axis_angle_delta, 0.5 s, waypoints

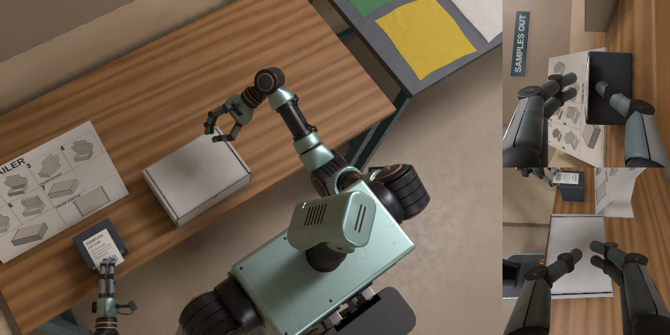R 546 -78 1037, 5 74 -67, 100 1 9, 10, tips 0 -14 146, 12 13 146, -12 13 146. L 423 363 876, 84 -54 -1, 0 1 -100, 26, tips 0 22 146, 12 -21 147, -12 -21 147. Base. Camera -25 294 2476, 27 -26 -93, -57 -82 6

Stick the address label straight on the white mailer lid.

right position: 0.0 0.0 0.0; thumb: 0.0 0.0 -0.1; index: 0.0 0.0 0.0; middle: 0.0 0.0 0.0
left position: 0.0 0.0 0.0; rotation: -0.88 -0.47 0.01 0.5; gripper: 1.2; thumb: 0.0 -0.8 0.0; index: 0.0 0.7 0.0; middle: 0.0 0.7 0.0
base: 0.0 0.0 0.0
